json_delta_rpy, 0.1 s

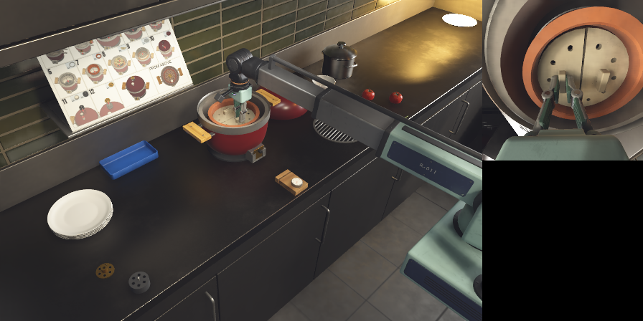R 903 115 151, 0 0 -100, 100 0 0, 11. Base. Camera -44 955 1028, 56 -50 -65, -67 -75 0

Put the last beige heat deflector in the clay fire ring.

{"arm": {"position": {"x": 0.0, "y": 0.0, "z": -0.5}, "grip": 0.27}}
